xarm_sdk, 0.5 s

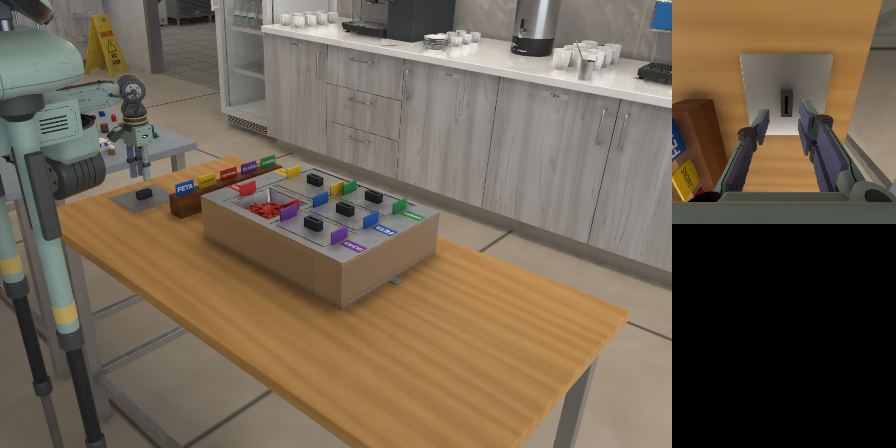R 541 274 88, 0 0 -100, 0 100 0, 38. Base. Camera -286 -1261 750, 66 61 -44, 68 -73 2
arm.set_servo_cartesian([540.8, 273.7, 88.0, -179.9, 0.0, -179.8])
arm.set_gripper_position(267)
base.move(0.0, 0.0, 0.0)

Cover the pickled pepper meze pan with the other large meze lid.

arm.set_servo_cartesian([539.5, 276.8, 72.1, -180.2, -0.3, -179.1])
